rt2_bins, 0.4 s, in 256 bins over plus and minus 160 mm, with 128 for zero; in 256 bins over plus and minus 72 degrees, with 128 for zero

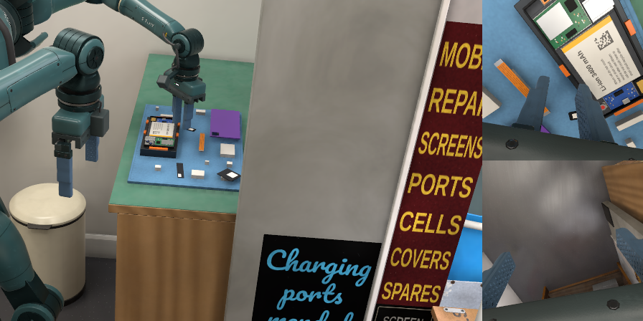R 362 -206 261, 0 0 -100, 0 100 0, 110. L 399 421 66, -1 -1 -100, -78 62 0, 30. Base. Camera 729 -1193 880, -9 87 -48, 98 16 10

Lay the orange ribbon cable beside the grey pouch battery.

0 128 128 128 128 128 128 0 164 127 128 129 128 197 200 128 128 128
